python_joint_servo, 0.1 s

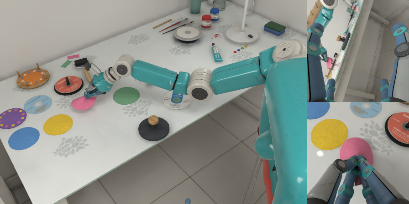R joints 56 16 13 52 16 -57 123, 762 -335 835, 76 8 -65, -38 -75 -54, 1, tips 0 -5 125, 5 0 127, 0 8 129, -8 0 128. L joints 40 56 -78 100 1 38 116, 352 97 761, 1 -100 -7, -95 1 -31, 126, tips 0 73 123, 73 0 123, 0 -73 123, -73 0 123. Torso joints 361. Camera 311 591 1666, 15 -73 -67, -99 -16 -5
right.servo_j([0.977, 0.283, 0.229, 0.905, 0.275, -0.991, 2.142])
right.gripper.move(0.001)
right.move_thumb(0.000, -0.005, 0.125)
right.move_index(0.005, 0.000, 0.127)
right.move_middle(0.000, 0.008, 0.129)
right.move_ring(-0.008, 0.000, 0.128)
left.servo_j([0.690, 0.983, -1.353, 1.743, 0.022, 0.667, 2.020])
left.gripper.move(0.126)
left.move_thumb(0.000, 0.073, 0.123)
left.move_index(0.073, 0.000, 0.123)
left.move_middle(0.000, -0.073, 0.123)
left.move_ring(-0.073, 0.000, 0.123)
torso.move(0.361)

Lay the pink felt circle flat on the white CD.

right.servo_j([0.985, 0.285, 0.230, 0.914, 0.272, -1.008, 2.146])
right.gripper.move(0.000)
right.move_thumb(0.000, 0.008, 0.117)
right.move_index(-0.016, 0.000, 0.116)
right.move_middle(0.000, -0.017, 0.116)
right.move_ring(0.017, 0.000, 0.116)
